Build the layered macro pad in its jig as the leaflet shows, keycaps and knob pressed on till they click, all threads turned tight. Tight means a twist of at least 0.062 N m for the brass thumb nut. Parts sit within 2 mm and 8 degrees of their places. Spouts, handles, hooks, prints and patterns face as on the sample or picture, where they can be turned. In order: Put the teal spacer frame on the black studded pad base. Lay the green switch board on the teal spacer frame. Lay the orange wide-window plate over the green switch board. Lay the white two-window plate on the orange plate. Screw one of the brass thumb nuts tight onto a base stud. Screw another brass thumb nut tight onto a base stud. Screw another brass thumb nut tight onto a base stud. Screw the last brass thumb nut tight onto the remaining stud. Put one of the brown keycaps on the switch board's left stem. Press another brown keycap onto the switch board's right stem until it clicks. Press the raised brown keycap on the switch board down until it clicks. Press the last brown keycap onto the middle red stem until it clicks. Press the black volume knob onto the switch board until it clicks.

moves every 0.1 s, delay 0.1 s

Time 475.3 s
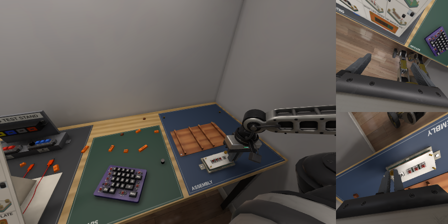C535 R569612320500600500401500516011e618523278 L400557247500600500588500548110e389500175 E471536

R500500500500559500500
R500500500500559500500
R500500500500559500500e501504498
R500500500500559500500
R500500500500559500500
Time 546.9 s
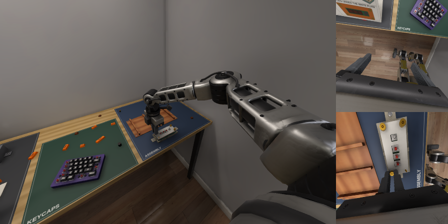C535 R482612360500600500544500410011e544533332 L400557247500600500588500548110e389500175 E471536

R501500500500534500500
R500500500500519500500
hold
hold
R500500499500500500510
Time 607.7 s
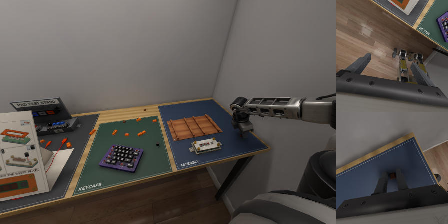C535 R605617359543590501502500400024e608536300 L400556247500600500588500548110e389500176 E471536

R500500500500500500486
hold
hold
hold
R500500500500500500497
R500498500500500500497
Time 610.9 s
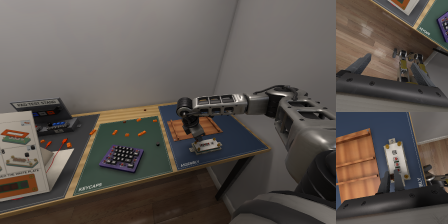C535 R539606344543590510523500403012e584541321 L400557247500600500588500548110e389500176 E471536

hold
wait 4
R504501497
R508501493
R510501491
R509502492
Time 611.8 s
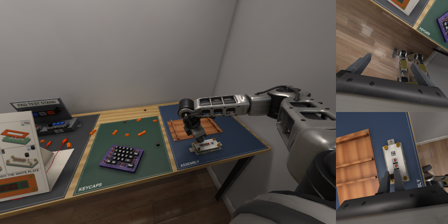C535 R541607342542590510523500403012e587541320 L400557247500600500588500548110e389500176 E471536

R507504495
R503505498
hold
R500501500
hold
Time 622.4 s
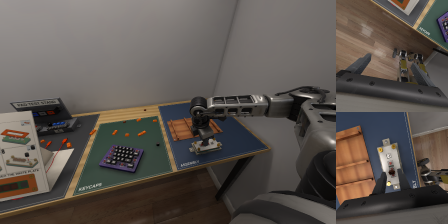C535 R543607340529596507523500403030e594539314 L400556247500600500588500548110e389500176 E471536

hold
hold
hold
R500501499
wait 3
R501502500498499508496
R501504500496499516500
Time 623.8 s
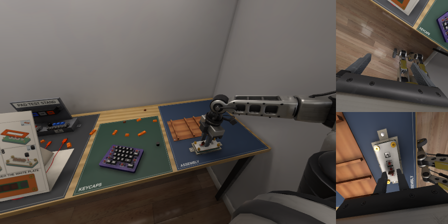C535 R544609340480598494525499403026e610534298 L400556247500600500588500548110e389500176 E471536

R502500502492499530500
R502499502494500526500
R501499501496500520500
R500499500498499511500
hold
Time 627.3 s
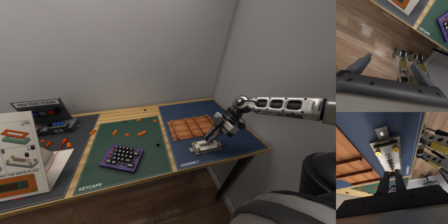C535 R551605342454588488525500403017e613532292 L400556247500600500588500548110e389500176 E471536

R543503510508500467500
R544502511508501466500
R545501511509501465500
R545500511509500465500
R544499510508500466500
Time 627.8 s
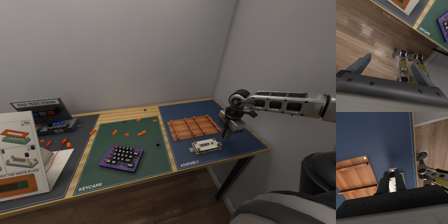C535 R575606347515599504524500403017e612532293 L400556247500600500588500548110e389500176 E471536

R544497510508500466500
R543496510508500466500
R541497509508500467500
R534501507506500472500
R525507505504500479500
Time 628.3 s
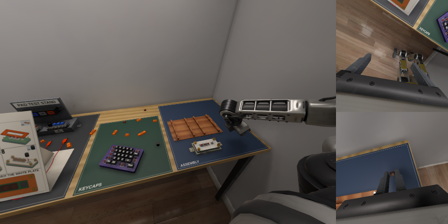C535 R597605352567572516523500403017e609536299 L400556247500600500588500548110e389500176 E471536

R514515503503500488500e492508512
R505522501
R500521501
R500518499499500500500
R500512499
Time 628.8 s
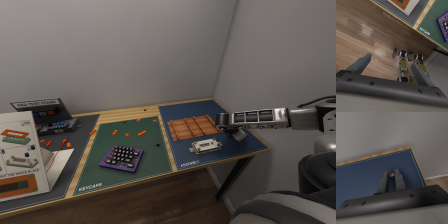C535 R600614353575564518523500403017e605540303 L400557247500600500588500548110e389500176 E471536

R500507500
R500503500
R500501500500500500509
hold
hold
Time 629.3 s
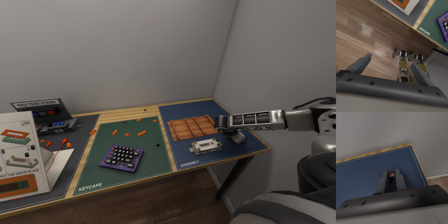C535 R600616353575564518523500403026e604541304 L400557247500600500588500548110e389500176 E471536

hold
R500500500500500501504
R500497500499500507500
R501494500497500513500
R503492500495500519500
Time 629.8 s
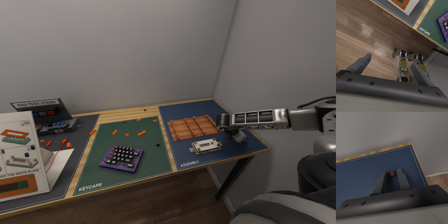C535 R601615353568571516523500403030e607538301 L400557247500600500588500548110e389500176 E471536

R503491501494500522500
R502491501495500520500
R501492500497500516500
R500495500498500510500
hold
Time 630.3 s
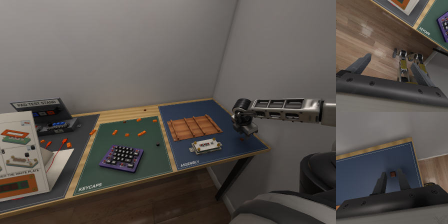C535 R601611353542590510523500403030e613532292 L400557247500600500588500548110e389500176 E471536

hold
hold
hold
R502505501501500500493
R503509502501501499500
R502510501
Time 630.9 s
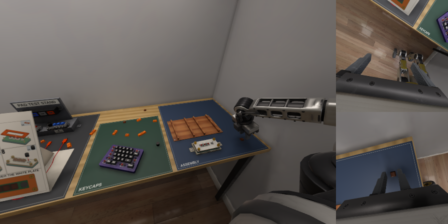C535 R602612354542590510523500403023e613532293 L400557247500600500588500548110e389500176 E471536

R501509500500500500500
R500507500
R500506500
hold
R500501500
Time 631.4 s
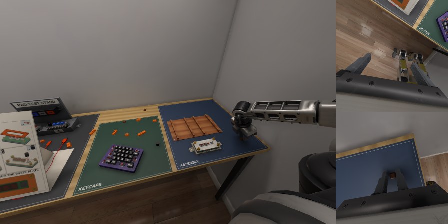C535 R602616354542590510523500403023e612533294 L400557247500600500588500548110e389500176 E471536

hold
R500500500500500500487
hold
hold
hold
R500500500
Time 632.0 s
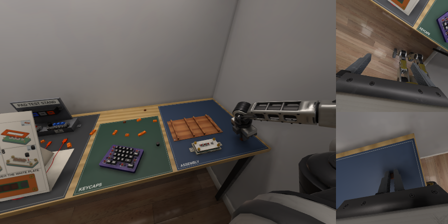C535 R602616354543590510523500403012e612533294 L400557247500600500588500548110e389500176 E471536

R500497500500500500497
R500493500
R500491500
R500493500
hold
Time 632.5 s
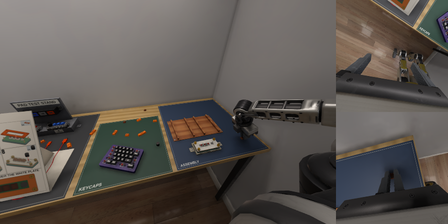C535 R602613354543590510523500403011e613532293 L400557247500600500588500548110e389500176 E471536

hold
hold
R500492500
R498483500
R488478498
R474480496
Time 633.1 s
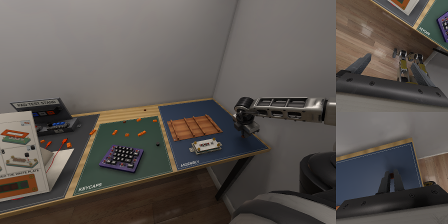C535 R601608354543590510523501403011e613531291 L400557247500600500588500548110e389500176 E471536

R454486494
R438493492
R432497490
R431497490e472515537
R431497490
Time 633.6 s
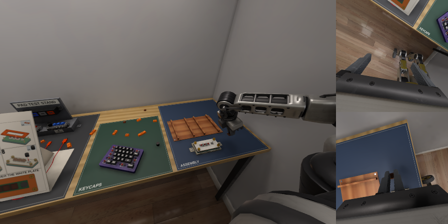C535 R572603349543590510523501403011e604537305 L400557247500600500588500548110e389500176 E471536

R432497490
R437503489499499500500
R446508490
R468511493
R489512497
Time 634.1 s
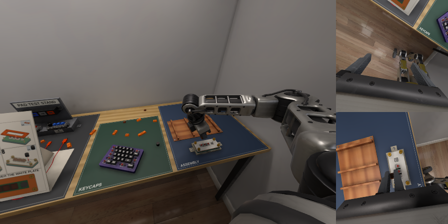C535 R539604344543590511524500403011e585545320 L400557247500600500588500548110e389500176 E471536

hold
hold
R500500501
hold
hold
hold
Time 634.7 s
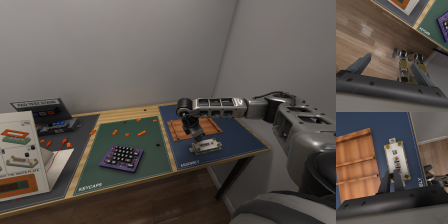C535 R539606344543590510524500403011e584546320 L400557247500600500588500548110e389500176 E471536

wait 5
R503500497
R507500493
R509501490
R509502491
R506504494
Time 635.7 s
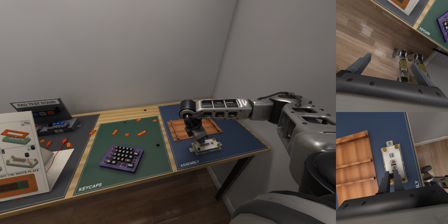C535 R542607340543590510524500403011e588546318 L400557247500600500588500548110e389500176 E471536

R503505497
hold
R500501500
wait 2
R500501500
R500502500
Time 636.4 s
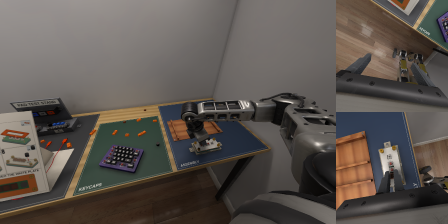C535 R543608340543590510524500403011e588546318 L400557247500600500588500548110e389500176 E471536

R500503500
R500503500
hold
hold
hold
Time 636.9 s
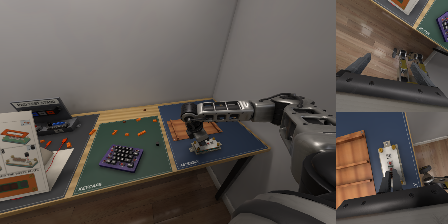C535 R543609340543590510524500403007e588546318 L400557247500600500588500548110e389500176 E471536

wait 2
R500499500
R500498500500500500505
R500498500
R500498500
R500498500500500500497
R500498501
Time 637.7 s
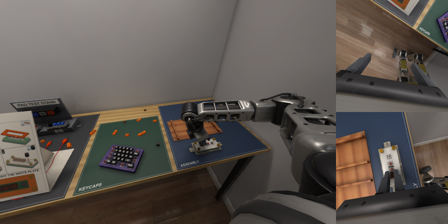C535 R543608339543590510524500403011e588546318 L400557247500600500588500548110e389500176 E471536

R500497501
R500497500
hold
R500499500500500500521
hold
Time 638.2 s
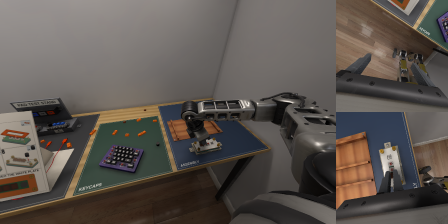C535 R543607340543590510524500403024e588546318 L400557247500600500588500548110e389500176 E471536

R500500500
hold
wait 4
R499501500499500506477
R498502500497500514500
R498502499495500521500
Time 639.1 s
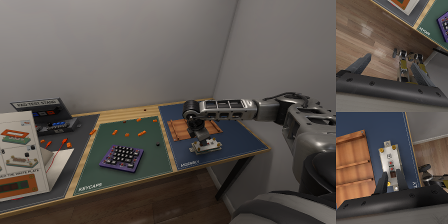C535 R542607340534594508524500403003e592544315 L400557247500600500588500548110e389500176 E471536

R496502498494500525500
R496501499494500522500
R497501500496500517500
R498501501498501510500
R500502500
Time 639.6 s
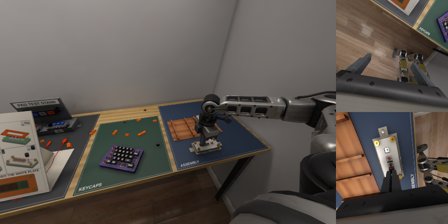C535 R541608339500600500523500403003e603539306 L400557247500600500588500548110e389500176 E471536

R500503500500500500500
R501504500
R500504500
R500504500
R500503500500498500500
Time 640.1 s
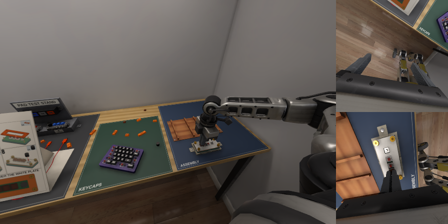C535 R541610339500600500523500403003e603540306 L400557247500600500588500548110e389500176 E471536

hold
R500502500500501500500
R500503500500504500500
R500503500
R500504500500499500500
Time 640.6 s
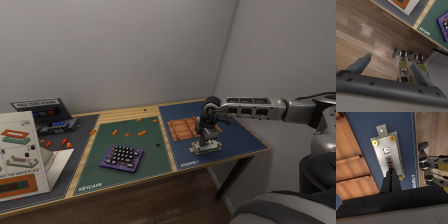C535 R541611339500600500522500402003e603540306 L400557247500600500588500548110e389500176 E471536

R500505500
R500507500
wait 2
R500509500
R500511500
R501513500
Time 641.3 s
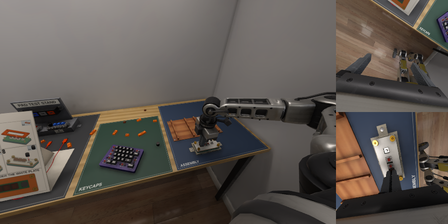C535 R541611340500600501523501403003e603540307 L400557247500600500588500548110e389500176 E471536

R501514500
R501515499
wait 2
R501516499
R501518500
R501520500
R501521499
hold
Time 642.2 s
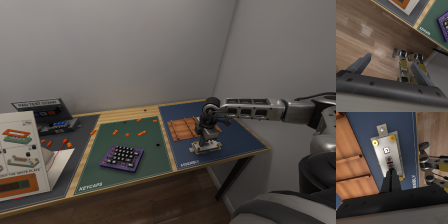C534 R541611340500600501523502403003e603540307 L400557247500600500588500548110e389500177 E471536

hold
R501517499
R501512499
R501507499
R501502499
R500496499
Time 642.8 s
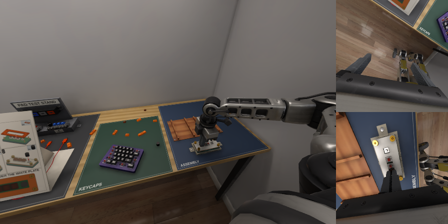C535 R541611339500600500523500403003e603540306 L400556247500600500588500548110e389500176 E471536

R500492499500497499500
R500493498502486497500
R500496496504474495500
R500499495505467493500
R500500495505464492500
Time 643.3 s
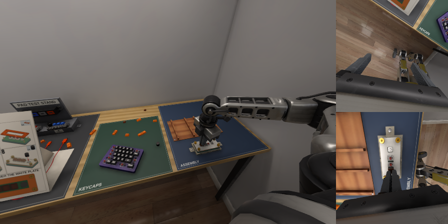C535 R541608338506600506554502416003e603540306 L400556247500600500588500548110e389500176 E471536

R500501495505465492500
R500502495505469494500
R500505497503481496500
R500506499502492498500
R500504501504498498500
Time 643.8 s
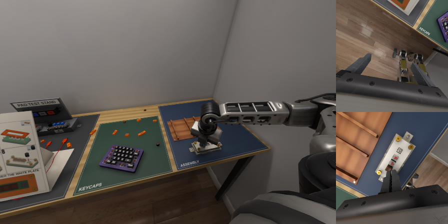C535 R541610336511598517585500448003e602541306 L400556247500600500588500548110e389500176 E471536

R501502502508500496500
R501501502509501494500
R501500501509500494500e494503506
R501500502509500494500
R501500502510500494500
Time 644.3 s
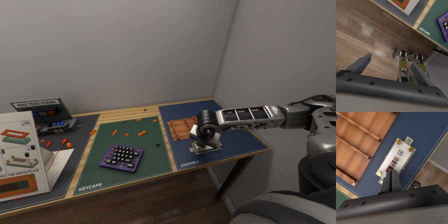C535 R541610337520592533585500448003e600543309 L400557247500600500588500548110e389500176 E471536

R501500501509500494500
R501500502509500495500
R501500502509500495500
R501499502509500494500
R501499502509500494500
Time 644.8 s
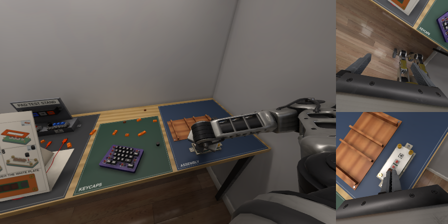C535 R542609337529583548585500448003e596547312 L400557247500600500588500548110e389500176 E471536

R501500502509500495500
R501501501506501497500
R501503501
R501505501500500499500
R501506501
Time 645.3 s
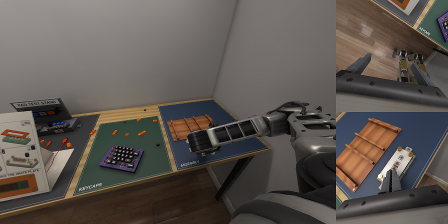C535 R542610338534576555585500448003e593550313 L400557247500600500588500548110e389500176 E471536

R501507501
R501509500
hold
hold
R501506500496500501500
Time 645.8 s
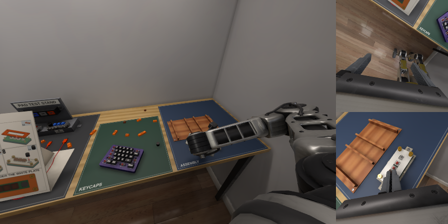C535 R542610338534575557585501447003e593551314 L400557247500600500588500548110e389500176 E471536

R500502499495500502500
R500499499495499502500
R500496499496499502500
R500497500
R501500501
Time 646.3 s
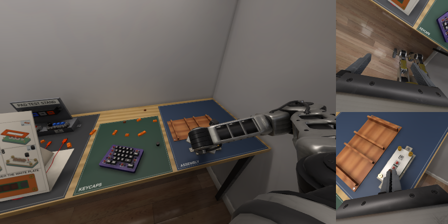C535 R542609337532579552585500448003e594548313 L400557247500600500588500548110e389500176 E471536

R500501500
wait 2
R500501501
R500501500
R500500499
R500501500
hold
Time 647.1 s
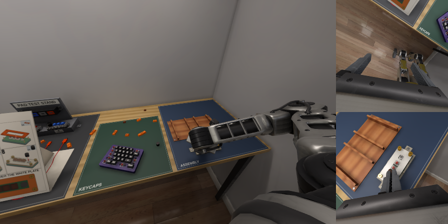C535 R542609337532579552585500448003e594548312 L400557247500600500588500548110e389500176 E471536

R501502501
R501504501
R500506501
R500508501
R500509501
R501512501
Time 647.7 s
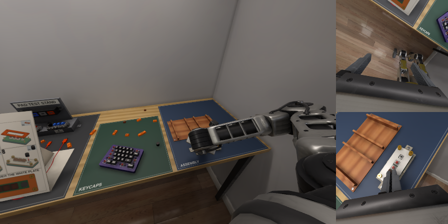C535 R542611338532579553585501448003e594549313 L400557247500600500588500548110e389500176 E471536

R501513501
hold
hold
R501515500
R501517501
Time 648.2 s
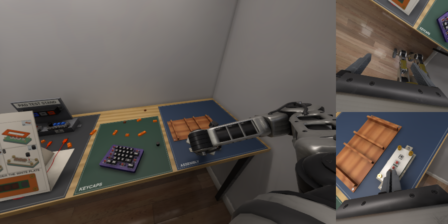C535 R542611338532578554585501448003e594550313 L400557247500600500588500548110e389500176 E471536

R501519501e498500502
R501521500e497501502
Re499503500
hold
hold
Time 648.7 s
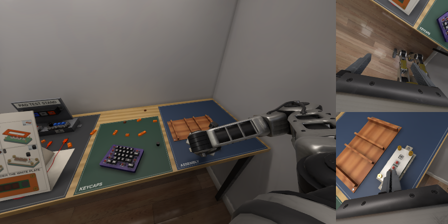C534 R542611339532577555585502447003e593549314 L400557247500600500588500548110e389500177 E471536

R501517500
R500512500
R500507499
R500502499
R500499499
R500496500
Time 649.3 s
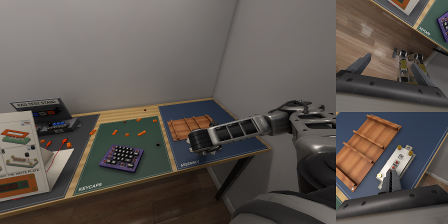C535 R542610337532579553585500448003e594548313 L400556247500600500588500548110e389500176 E471536

R500492500498501501500
R500491500497504502533
R501494501493511505500
R501499501488518509500
R500501501486521512500
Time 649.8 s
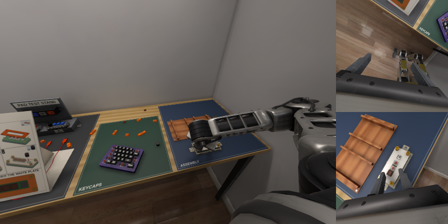C535 R542607337532586538576500435036e595546313 L400556247500600500588500548110e389500176 E471536

R500501501487522514500
R499501501489523515500
R499501502489523515500
R498500502490522516500
R498500503493521516500
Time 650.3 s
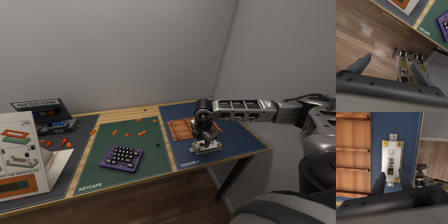C535 R541607338515599507542500409036e600542309 L400556247500600500588500548110e389500176 E471536

R498500502495518514500
R498500502497513511500
R499500502499507506500
hold
hold
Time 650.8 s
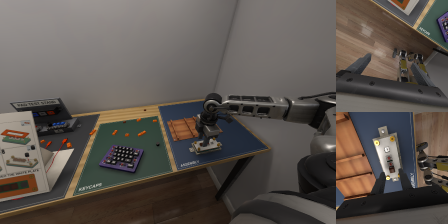C535 R541607339500600500523500403036e603540305 L400557247500600500588500548110e389500176 E471536

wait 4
R500501499
hold
R500500499
hold
R500500500
R500500500499500500471
